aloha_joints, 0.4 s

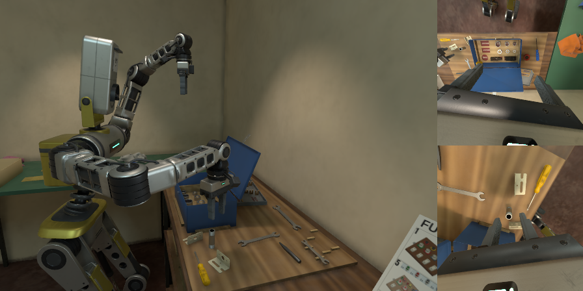R joints 90 43 -84 90 -90 96 90, 491 -212 158, 0 1 -100, -68 -73 -1, 40. L joints 165 18 -137 64 -26 115 -150, 360 182 536, 0 0 -100, 0 100 0, 110. Torso joints 398. Base. Camera 445 -959 549, 6 97 -22, 100 -6 2
[2.887, 0.315, -2.385, 1.118, -0.445, 2.007, -2.620, 1.00, 1.572, 0.746, -1.459, 1.568, -1.564, 1.678, 1.576, 0.36, 0.398, 0.000, 0.000, 0.000]

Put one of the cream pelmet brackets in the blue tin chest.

[2.888, 0.316, -2.385, 1.118, -0.446, 2.007, -2.620, 1.00, 1.469, 0.812, -1.492, 1.465, -1.639, 1.567, 1.594, 0.36, 0.398, 0.000, 0.000, 0.000]
